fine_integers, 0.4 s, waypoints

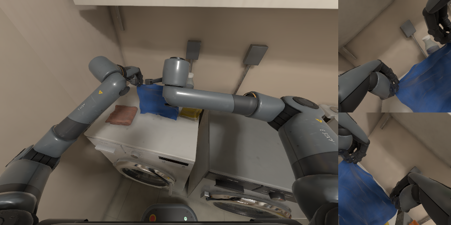R 600 -20 1066, 33 -7 -94, 94 -3 34, 0, tips 17 46 121, 24 53 124, 6 56 124, -13 50 121. L 646 158 1045, 32 -8 -94, -91 23 -34, 0, tips 18 -45 121, 25 -59 125, 6 -56 124, -13 -52 121. Base. Head 0 46. Camera 131 0 1365, 70 0 -72, 0 -100 0
59996,-1958,106582,20482,19656,2766,0,1686,4579,12062,2408,5338,12357,560,5567,12429,-1283,4994,12087,64627,15754,104510,-17843,22942,-3979,0,1782,-4548,12073,2453,-5852,12468,560,-5593,12401,-1298,-5173,12134,0,0,0,-8,8009

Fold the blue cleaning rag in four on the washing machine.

61806,-2328,105109,20472,19655,2776,0,2009,6120,11315,2308,4243,11861,560,4857,12081,-1291,4986,12088,66403,15265,103023,-17830,22939,-4004,0,1992,-6189,11307,2353,-4351,11859,560,-5071,12156,-1314,-5248,12135,-3,0,3,-8,8006
